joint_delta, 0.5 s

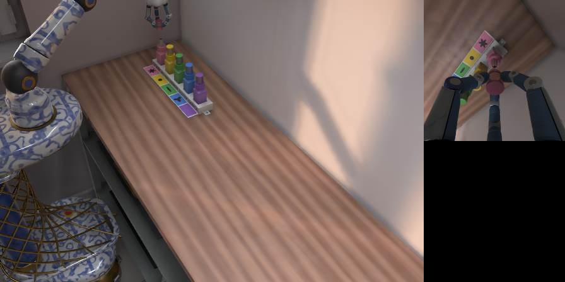R joints -17 53 -1 39 0 87 6, 654 181 223, 2 1 -100, 98 19 2, 23, tips 0 -18 146, 17 10 146, -18 11 146. Torso joints 576. Base. Camera -37 -1340 1110, 39 62 -69, 85 -53 1

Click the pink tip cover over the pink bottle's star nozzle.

R498500500563500437501485t500518491i476490486m524488485 B500500500
